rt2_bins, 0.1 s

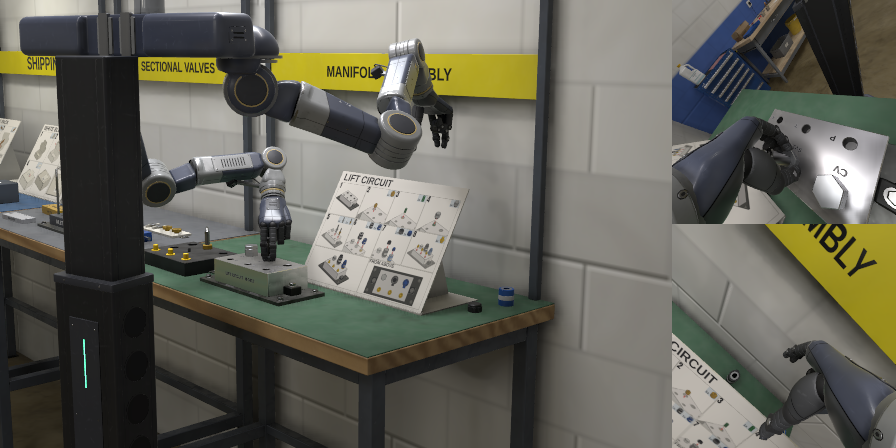R 604 -331 351, 0 0 -100, 100 -9 0, 96, tips 15 -12 123, 24 105 124, 6 106 125, -10 40 66, -21 39 60. L 417 -1 82, 0 -1 -100, 78 63 0, 22, tips 23 -28 124, 25 -65 125, 5 -65 125, -10 -43 56, -22 -42 51. Base. Camera -1381 -1355 571, 83 53 -18, 54 -84 0

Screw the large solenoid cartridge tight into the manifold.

0 128 128 128 128 128 128 0 128 128 128 128 128 128 128 128 128 128 128 128 128 128 128 128 128 128 128 128 128 236 134 136 131 128 125 129 128 125 130 128 128 128 128 128 128 128 128 128
